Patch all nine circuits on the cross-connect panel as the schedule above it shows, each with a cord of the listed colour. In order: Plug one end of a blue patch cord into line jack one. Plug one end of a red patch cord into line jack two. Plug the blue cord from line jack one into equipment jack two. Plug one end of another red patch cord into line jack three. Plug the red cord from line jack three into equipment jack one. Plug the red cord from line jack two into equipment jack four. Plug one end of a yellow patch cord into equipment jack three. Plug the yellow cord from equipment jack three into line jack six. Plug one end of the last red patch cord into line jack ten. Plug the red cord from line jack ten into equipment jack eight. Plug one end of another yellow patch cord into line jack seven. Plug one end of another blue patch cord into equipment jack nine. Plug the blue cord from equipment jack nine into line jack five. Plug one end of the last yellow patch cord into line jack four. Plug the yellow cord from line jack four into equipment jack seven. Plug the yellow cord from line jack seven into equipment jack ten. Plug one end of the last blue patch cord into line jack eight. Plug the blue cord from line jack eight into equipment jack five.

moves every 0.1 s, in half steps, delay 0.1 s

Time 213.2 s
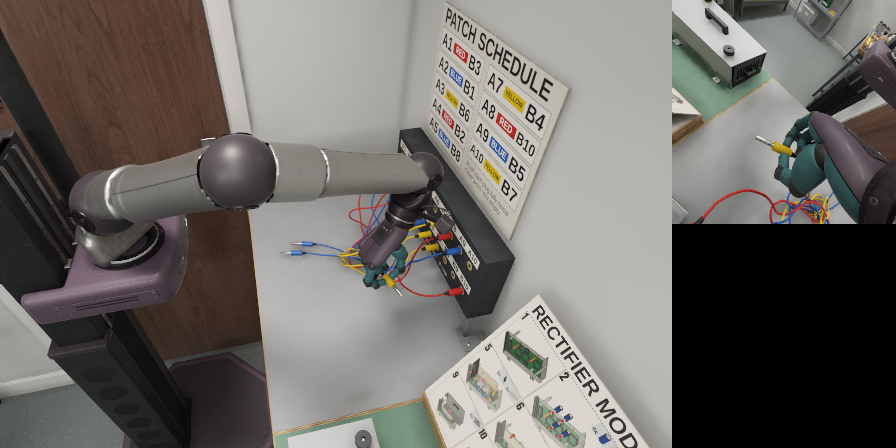C544 R530667383520598495414515451001t517536605i519558607m507545562r490542556l478542551e471581360

R532466494490426491500
R532468494491428489500
R532468494493428490500
R534468494493428490500
R536470494495428488500
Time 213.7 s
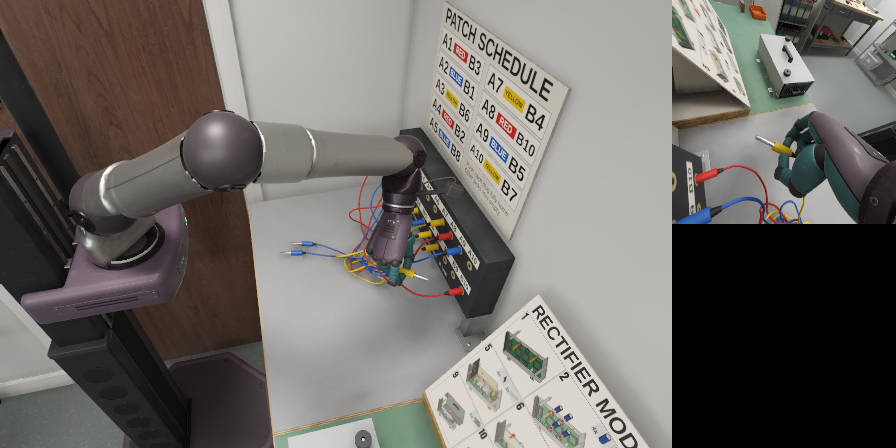C544 R537660383527596502452515414001t517536605i519558607m507545562r490542556l478542551e468573362

R539470492497428488500
R538476494499430488500
R540482494499434490500
R538492496501442490500
R536502498500452492500e488510469
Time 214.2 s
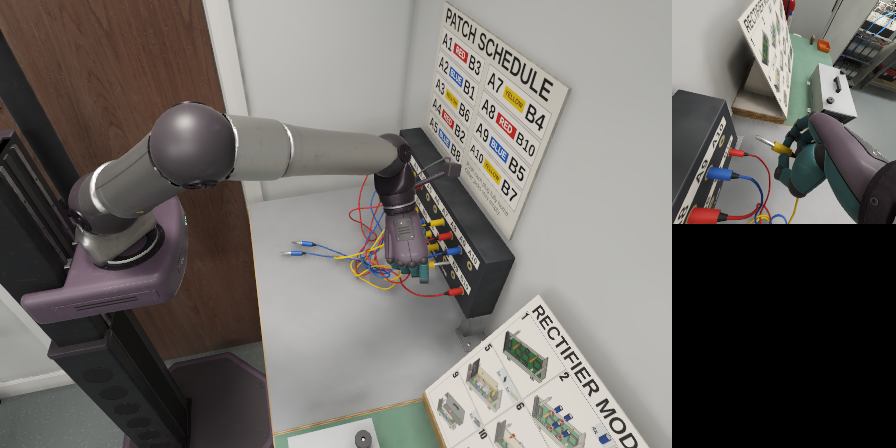C544 R546656382531594515501515401001t517536605i519558607m507545562r490542556l478542551e461568357

R530516500500466494500e499520476
R526530500
R520532503500492496500
R512522503
hold
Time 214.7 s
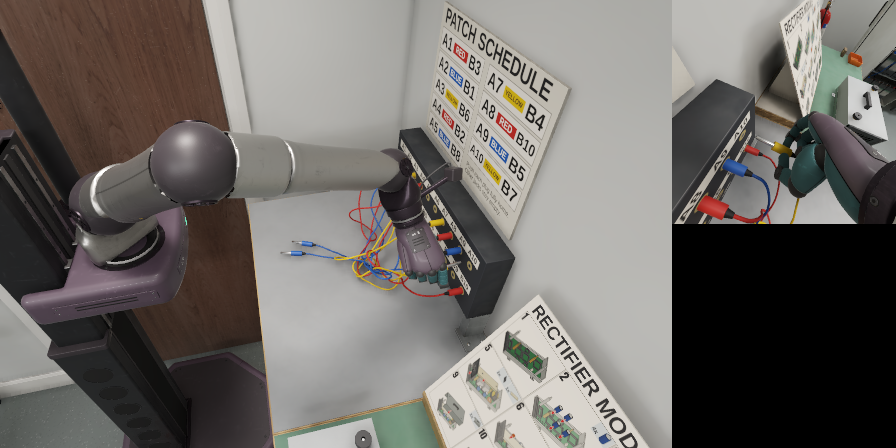C544 R552660382530593521521515403001t517536605i519558607m507545562r490542556l478542551e461572353

hold
hold
R500500500497500512500
R504502502495502524500
R506504502494504532500
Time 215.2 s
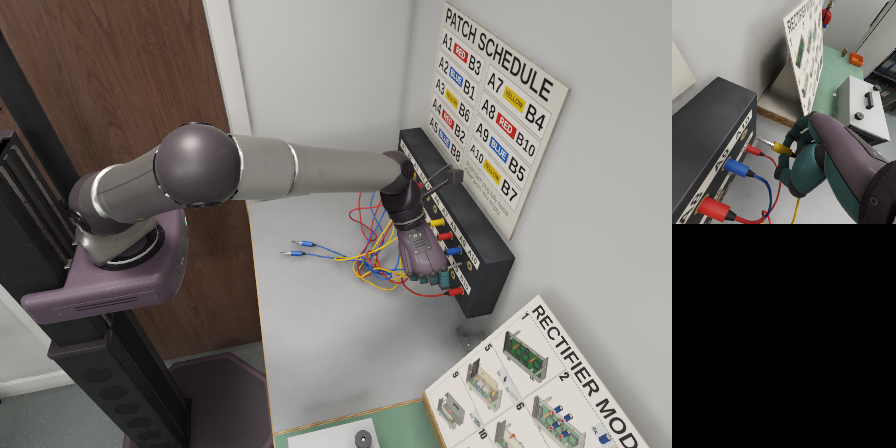C544 R553661382528594521520515403001t517536605i519558607m507545562r490542556l478542551e462573353

R506504504494504532500
R502502502497504524500
hold
hold
hold
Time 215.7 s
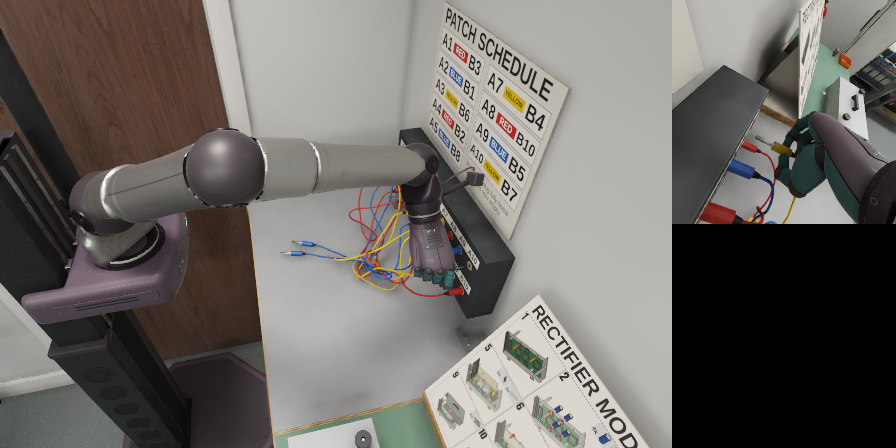C544 R553662383512598517515515402001t517536605i519558607m507545562r490542556l478542551e468578358

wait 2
R506498502500498498500
R512498503500496498500
R516498503
R514498503
R512498503
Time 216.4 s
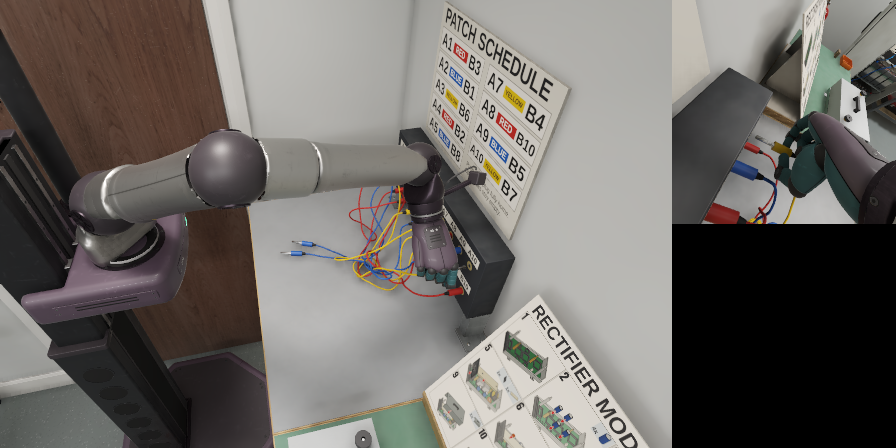C544 R555662383512598517517515403001t517536605i519558607m507545562r490542556l478542551e469578359

R510498503
R508498502
R506496502500500498500
R504496502500502492500
R504494502503502484500
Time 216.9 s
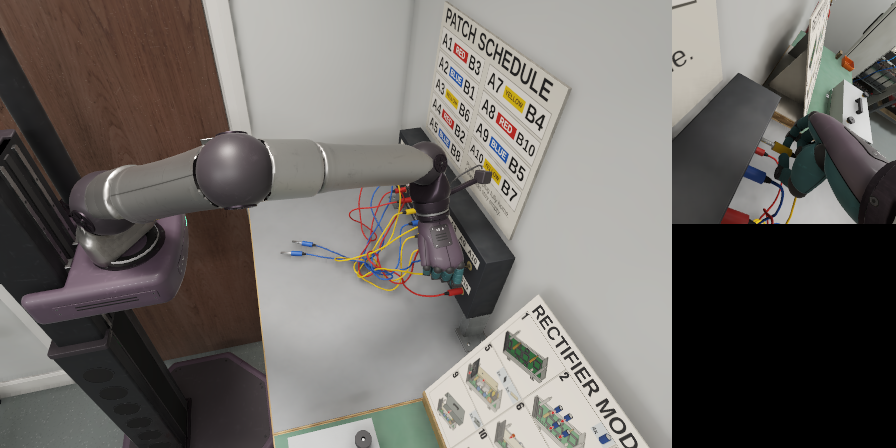C544 R558662384512598517517515403001t517536605i519558607m507545562r490542556l478542551e471580360

R502494500503502478500
R500496500503502476500
R504498502503502482500
R510498503
hold
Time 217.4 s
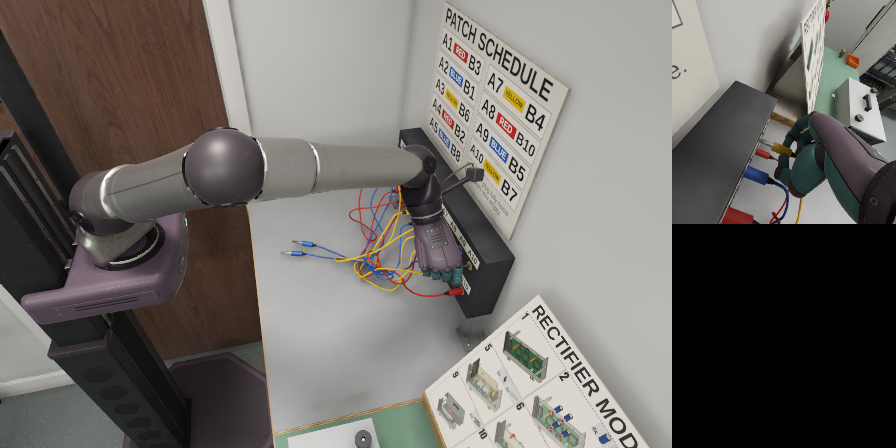C544 R559661384525595519517515403001t517536606i519558608m507545562r490542556l478542551e468577358

R506496502
hold
hold
hold
Rt504514492i503485490r500501499
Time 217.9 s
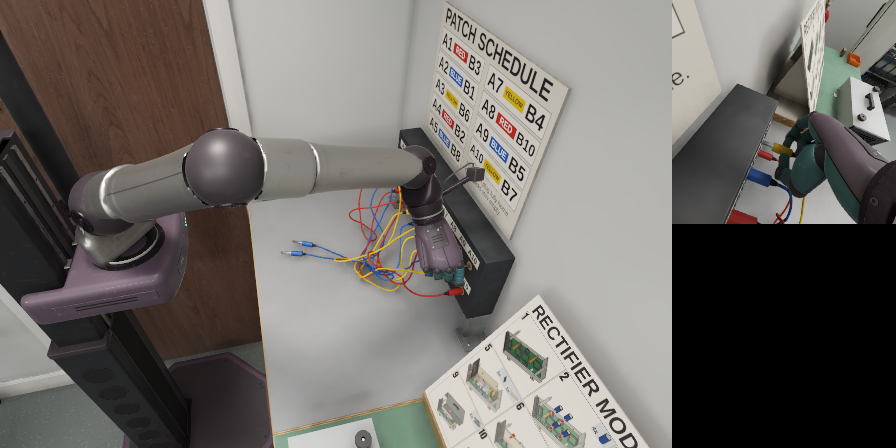C544 R560661384526595519517515403001t516536606i518558608m507545562r490542556l478542551e468578358

Rt505520488i505480486m500500501r500501500
R504498502t505526482i506475480
R510496503t505526481
R518496503t505527480i507474479
R526496506t505527481m500500499
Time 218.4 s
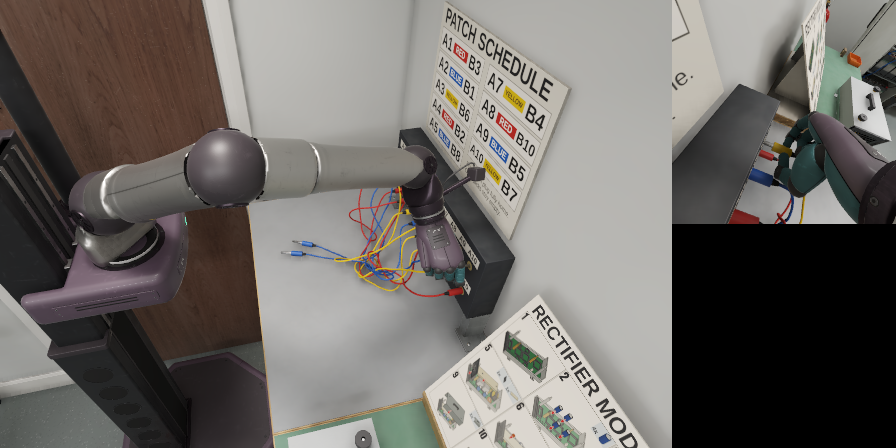C544 R561661385526595519517515403000t517536605i518558607m507545563r490543556l478542551e469578358

R530494508
R533494510
R535494510
R531494510
R527494510
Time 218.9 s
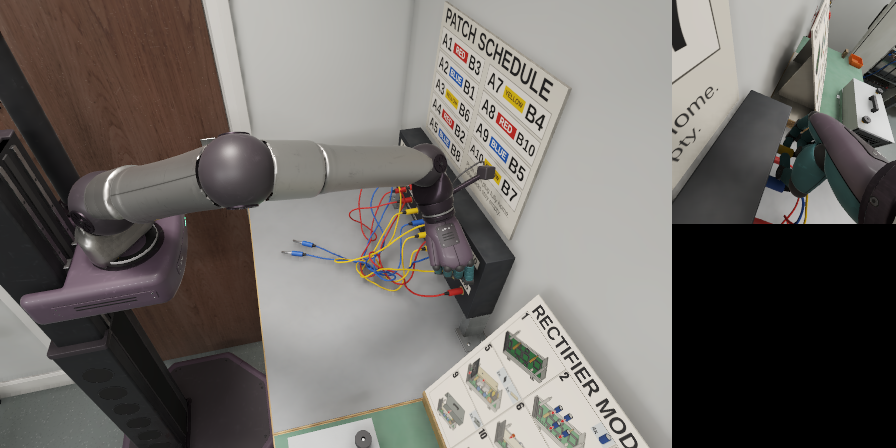C544 R565661385526595519517515403000t515537605i518558607m507545562r490543556l478542551e472581361

R522494507500498496500
R506498502501500490500
R496500500503500484500
R490500497503500482500
R490500499503500484500
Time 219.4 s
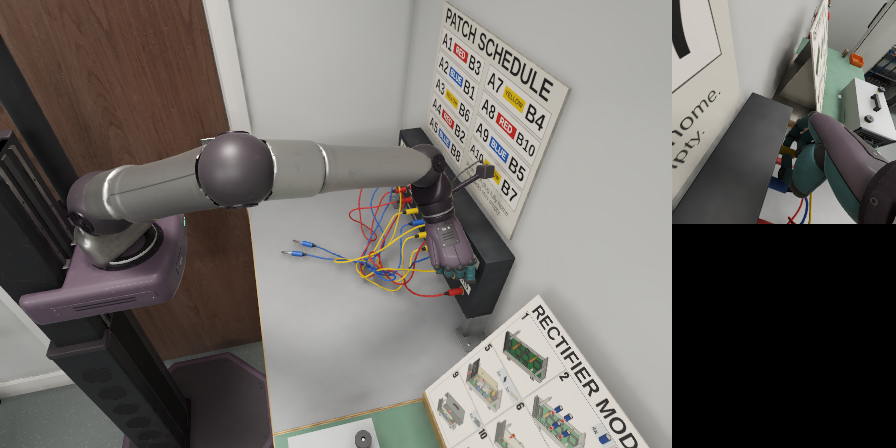C544 R566661386531593519516515402000t513538605i518559608m507545562r490543556l478542551e471580361

R492500500t508526480
R492500500502500494500
hold
hold
hold
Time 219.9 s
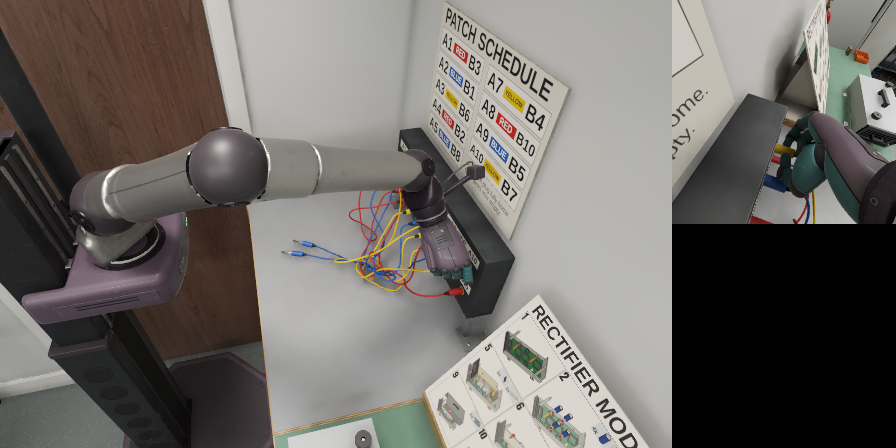C544 R566661386537590521517515403000t515537605i518559608m507545562r490543556l478542551e469578359

R496498498t506523484i506476483
R496496498t502510494i502489494
R498494496t500499500i500501500
R498492496t500497500i500503500
R490478495t500496500i499504500
R480462495500504500500
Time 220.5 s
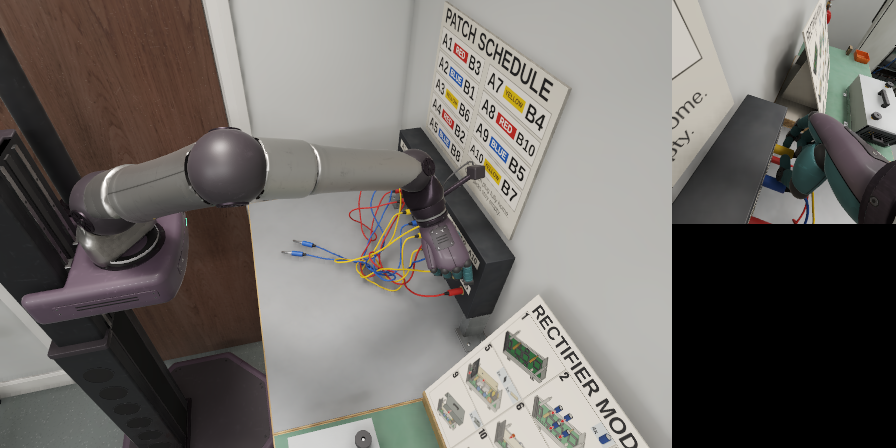C544 R565661385537590521517515403003t514535606i518560608m507545562r490543556l478542551e469577358

R470458500498512500500i500502500m500500501r500500501l500500501
R461466508498524500500t502499500m500499505r500499502l501498503
R451480521498540500500m500498507r500498506l500499503
R440490531496556500500t503499501m500498508r500499504l500498505
R432500540496568500500m499500506
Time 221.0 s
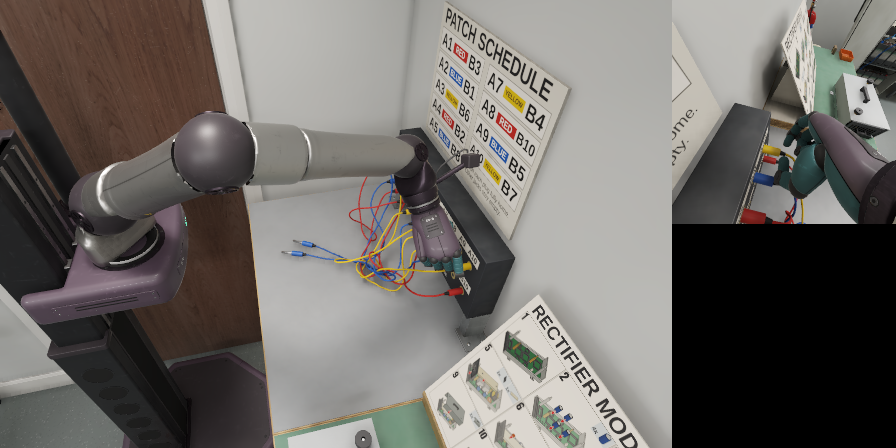C544 R560654385540590515506514401007t516531605i518563608m507544567r490541559l478540554e466572360

R425510546494576500500m499500504r500500502l500500503e533512560
R425518548494580500500l501500502
R427524550494582502500m500500502r500500502
R429528550494582502500r500500502
R431530548496582504500r500500502l500500501
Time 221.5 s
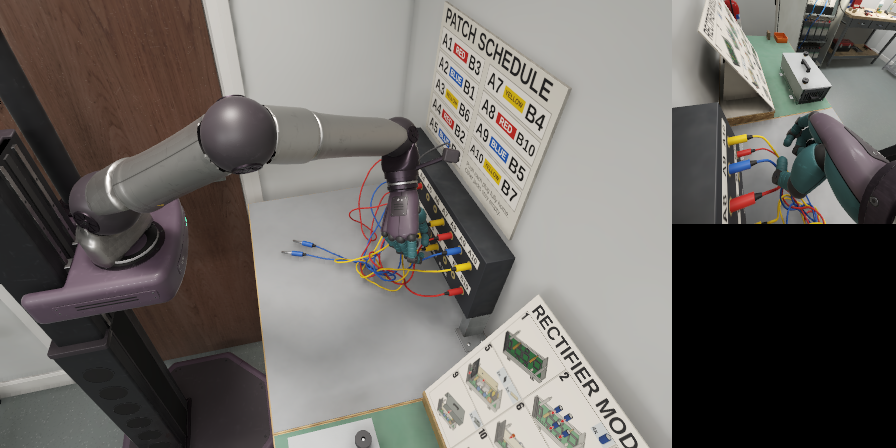C544 R545656393542590490455512411008t517531606i518563608m506543574r490541563l479540558e472574372

R435532546496582504500
R437532546496582504500r500499501e531542556
R439532546496582504500r500499501e527540552
R441532545496582504500
R443532543498582504500
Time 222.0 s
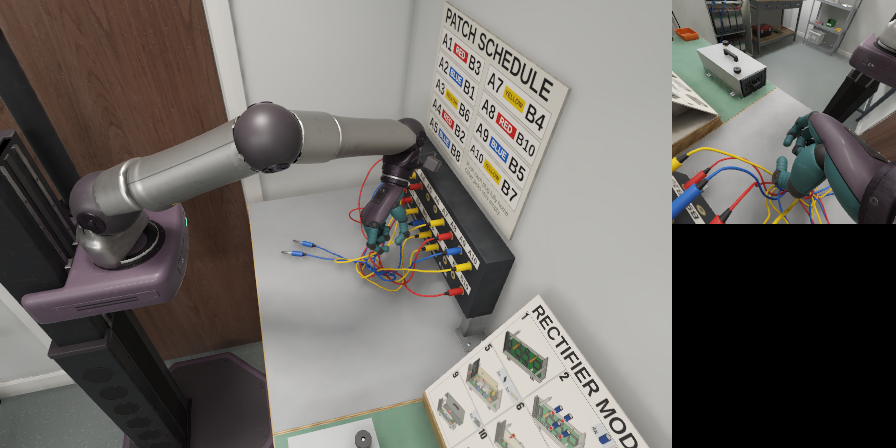C544 R531663402527590466413508451008t518531606i518563608m506543574r490540565l478539559e478582384

R444534541500582504500
R444534541500582506500
R444534541500582506500
R444534541500582506500e510538467
R446534541500582504500
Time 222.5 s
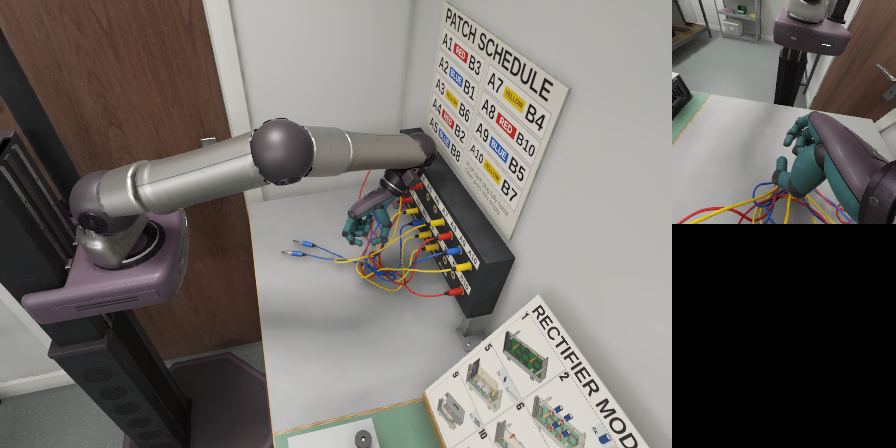C544 R519670411500590456400504508008t518531606i518563608m506543574r490540566l478539559e482590385

R444536541502582504500
R444536541502582504500e494530426
R444538541504582504500e490550401
R442540541504582504500e481564383
R441540543504582504500e471572376
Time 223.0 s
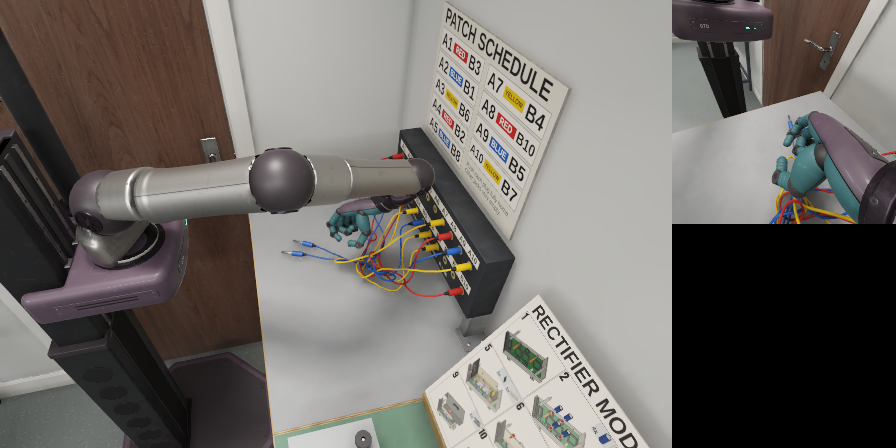C544 R506678420473589464422502562008t518531606i518563608m506543574r490540566l478539559e482597372

R439542545504582502500e461582374
R439544546506582502500e451582377
R439546546506582500500e443580384
R439548545506578500500e442560402
R441548543506572500500
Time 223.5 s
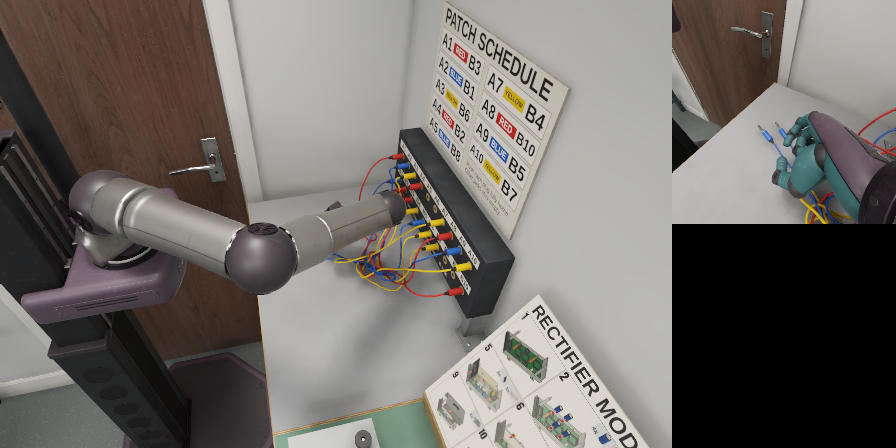C544 R493688430456589487470498595008t518531606i518563608m506543574r490540566l478539559e475612347

R450544535506562500500
R458540528504550498500
R467542518502534498500
R471542512502520498500
R480530507
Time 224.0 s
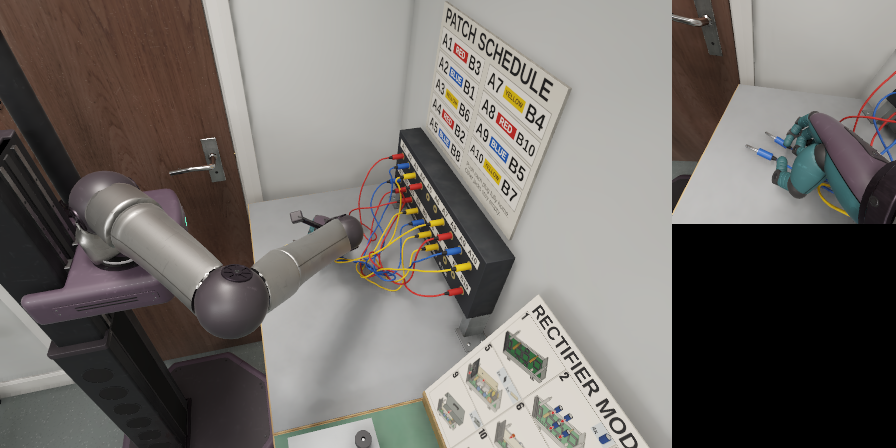C544 R483697438455589509512496599008t518531606i518563608m506543574r490540566l478539559e466617336

R488516503
hold
hold
hold
R488512501500502500500
R480522503
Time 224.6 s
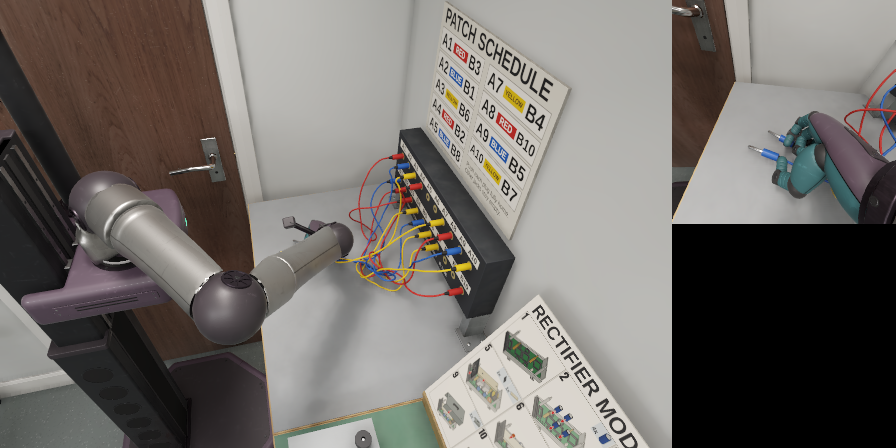C544 R481701439456589512516495599008t518531606i518563608m506543574r490540566l478539559e466619335

R472532504500504500500
R472534504
R478532503
R484528501
R490522501
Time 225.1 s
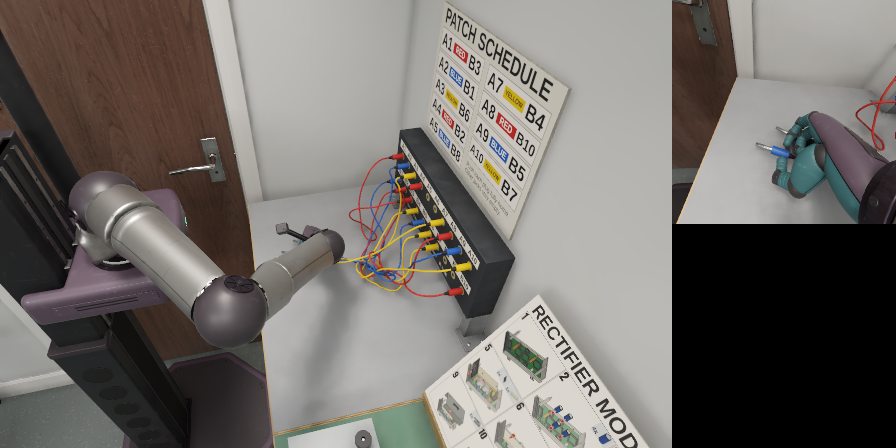C544 R476707439456589512518495598008t518531606i518563608m506543574r490540566l478539559e466622335

R494518502
hold
hold
R498502500
hold
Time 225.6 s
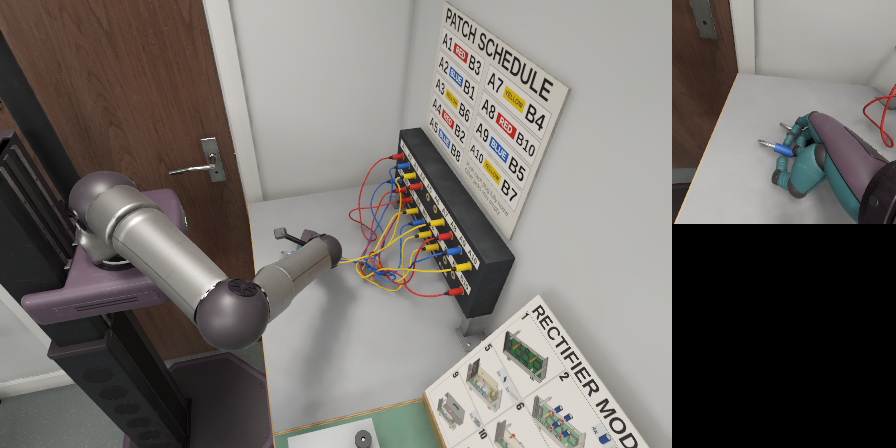C544 R475710440456589512518495598008t518531606i518563608m506543574r490540566l478539559e466624335

Rt500499500
hold
Rm500501500
Rt499499501
hold
